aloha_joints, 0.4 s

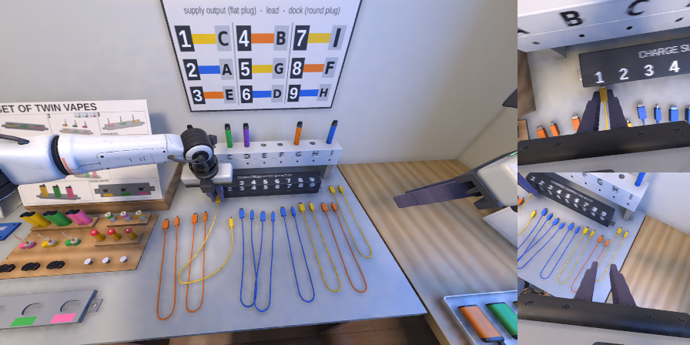R joints 135 97 -106 138 97 -87 24, 359 -326 221, 44 16 -88, 34 -94 0, 26. L joints 93 27 -104 92 -102 72 -111, 540 112 36, 24 1 -97, 1 -100 0, 16. Torso joints 323. Base. Head -4 42. Camera 153 -5 498, 74 -5 -67, -6 -100 0
[1.615, 0.476, -1.819, 1.612, -1.774, 1.248, -1.940, 0.12, 2.360, 1.700, -1.859, 2.416, 1.690, -1.515, 0.411, 0.21, 0.323, 0.000, 0.000, 0.000, -0.062, 0.739]

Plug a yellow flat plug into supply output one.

[1.607, 0.456, -1.815, 1.550, -1.770, 1.237, -1.981, 0.00, 2.357, 1.696, -1.861, 2.412, 1.689, -1.512, 0.410, 0.21, 0.323, 0.000, 0.000, 0.000, -0.062, 0.740]
